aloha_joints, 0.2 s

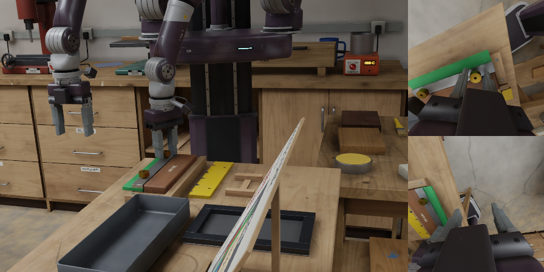R joints 28 37 32 82 0 28 -12, 427 -385 150, -1 0 -100, -27 -96 0, 70. L joints -51 62 20 71 1 27 -89, 348 -165 58, -1 0 -100, -66 75 0, 35. Torso joints 885. Base. Camera 1640 -25 478, -96 -3 -28, -1 100 -5
[-0.885, 1.086, 0.352, 1.240, 0.011, 0.464, -1.546, 0.38, 0.487, 0.650, 0.563, 1.438, -0.005, 0.495, -0.213, 0.75, 0.885, 0.000, 0.000, 0.000]

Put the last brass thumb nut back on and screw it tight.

[-0.883, 1.082, 0.357, 1.242, 0.012, 0.460, -1.043, 0.38, 0.487, 0.650, 0.563, 1.438, -0.005, 0.495, -0.213, 0.75, 0.885, 0.000, 0.000, 0.000]
